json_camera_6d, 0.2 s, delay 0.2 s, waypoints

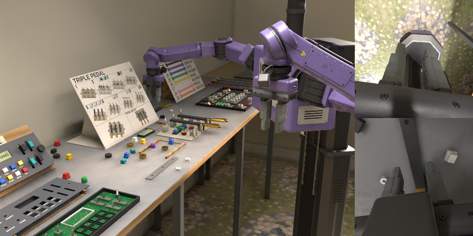R -114 -92 2085, 0 96 29, -92 -11 36, 36. L 235 20 1057, 0 95 30, -76 -19 62, 27. Base. Camera 597, 0 -96 -30
{"right": {"position": [-0.114, -0.092, 2.085], "rotation": [-0.380, 0.274, -0.883, -0.925, -0.108, 0.365], "gripper": 0.036}, "left": {"position": [0.235, 0.020, 1.057], "rotation": [-0.654, 0.227, -0.721, -0.756, -0.194, 0.625], "gripper": 0.027}, "base": [0.000, 0.000, 0.000]}

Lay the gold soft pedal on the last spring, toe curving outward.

{"right": {"position": [-0.121, -0.076, 2.073], "rotation": [-0.370, 0.279, -0.886, -0.929, -0.111, 0.353], "gripper": 0.036}, "left": {"position": [0.236, 0.019, 1.056], "rotation": [-0.663, 0.220, -0.716, -0.749, -0.195, 0.634], "gripper": 0.027}, "base": [0.000, 0.000, 0.000]}
